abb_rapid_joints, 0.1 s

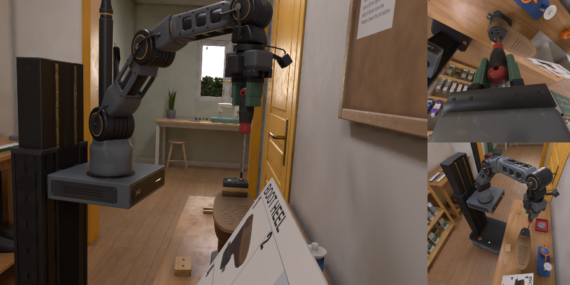R joints 30 36 49 0 94 -81, 536 -271 376, 1 -1 -100, 78 -62 1, 31. Torso joints 506. Base. Camera 637 -1035 390, -21 97 -14, 97 22 5
MoveAbsJ [29.7,36.2,49.3,0.1,93.8,-81.3], vmax, fine, tool0;
g_MoveTo 31.1;
Set_torso [505.6];
Set_base [0.0,0.0,0.0];

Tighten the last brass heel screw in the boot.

MoveAbsJ [29.9,36.6,49.5,0.0,93.5,-55.0], vmax, fine, tool0;
g_MoveTo 21.3;
Set_base [0.1,0.0,0.0];
